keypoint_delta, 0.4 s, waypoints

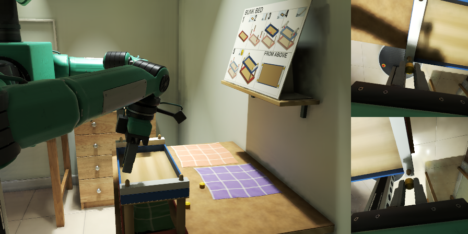R -111 287 625, -25 97 -6, 22 0 -98, 18. L -182 285 929, 0 100 0, 22 0 -98, 18. Base. Camera 518, 0 26 96, 100 0 0

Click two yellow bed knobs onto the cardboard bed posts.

R500501500504500483496500518 L499503500497500518505500483 B500500500
